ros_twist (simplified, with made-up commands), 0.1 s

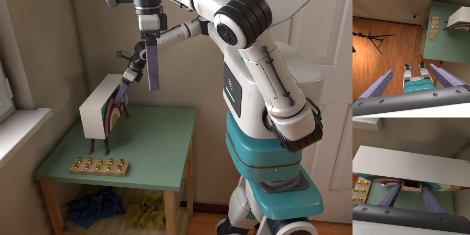R 519 -518 952, 48 -13 -87, -27 -96 0, 70. L 372 28 1275, 0 0 -100, 0 -100 0, 128. Base. Camera 386 891 1630, -7 -87 -49, -99 10 -4

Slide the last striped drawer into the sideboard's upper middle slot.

right_twist: {linear: {x: 0.000, y: 0.000, z: 0.000}, angular: {x: 0.00, y: 0.00, z: 0.00}}
right_gripper: {position: 0.075}
left_twist: {linear: {x: 0.000, y: 0.000, z: 0.000}, angular: {x: 0.00, y: 0.00, z: 0.00}}
left_gripper: {position: 0.128}
cmd_vel: {linear: {x: 0.000, y: 0.000}, angular: {z: 0.00}}
